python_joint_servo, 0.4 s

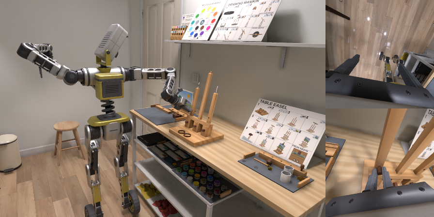R joints 83 124 115 99 -45 -101 26, -385 -454 157, -19 -79 -58, -90 -10 42, 14. L joints -20 126 35 105 125 -90 32, 382 315 329, 0 0 -100, 0 -100 0, 110. Torso joints 465. Base. Camera -1531 487 612, 81 -51 -29, -53 -85 3
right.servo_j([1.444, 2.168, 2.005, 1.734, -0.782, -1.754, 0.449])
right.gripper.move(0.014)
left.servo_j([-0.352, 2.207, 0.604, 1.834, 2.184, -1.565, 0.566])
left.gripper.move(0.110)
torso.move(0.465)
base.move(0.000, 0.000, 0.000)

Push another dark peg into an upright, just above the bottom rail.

right.servo_j([1.446, 2.148, 2.010, 1.721, -0.769, -1.729, 0.466])
right.gripper.move(0.000)
left.servo_j([-0.351, 2.209, 0.605, 1.836, 2.185, -1.565, 0.568])
